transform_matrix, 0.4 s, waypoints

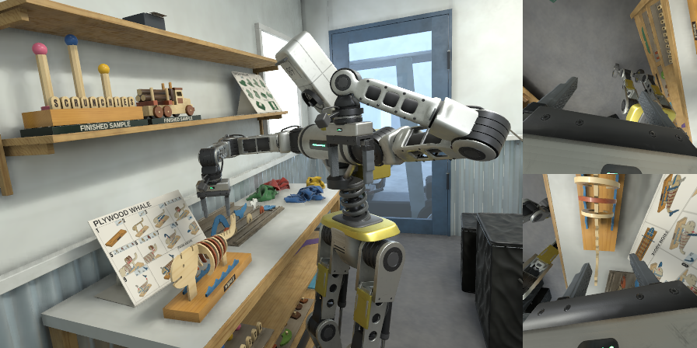R 429 -194 212, -7 -14 -99, 90 -44 0, 68. L 248 328 390, 0 0 -100, 0 -100 0, 110. Base. Camera 756 973 553, -40 -90 -18, -91 41 -9
right matrix: 0.434 0.898 -0.066 0.429 0.887 -0.439 -0.144 -0.194 -0.159 0.004 -0.987 0.212; gripper: 0.068
left matrix: 1.000 0.000 0.000 0.248 0.000 -1.000 -0.002 0.328 0.000 0.002 -1.000 0.390; gripper: 0.110
base: 0.000 0.000 0.000

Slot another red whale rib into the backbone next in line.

right matrix: 0.137 0.990 -0.016 0.403 0.984 -0.138 -0.117 -0.258 -0.118 0.000 -0.993 0.217
